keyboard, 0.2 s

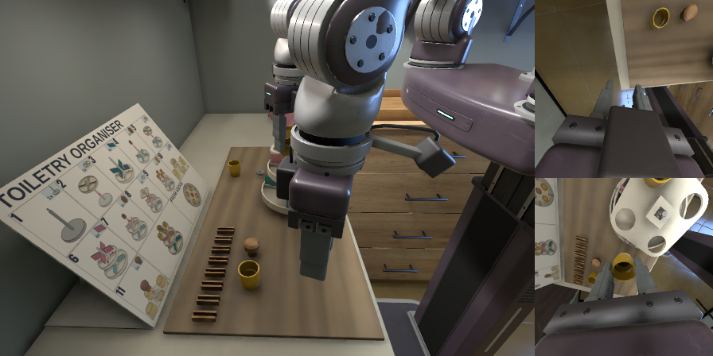R 42 230 511, -1 100 0, 90 1 44, 37. L 54 238 219, 0 100 0, 34 0 94, 36. Base. Camera 449, -1 52 85, 100 2 0

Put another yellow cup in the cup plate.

R> d27 r12 w25 x37
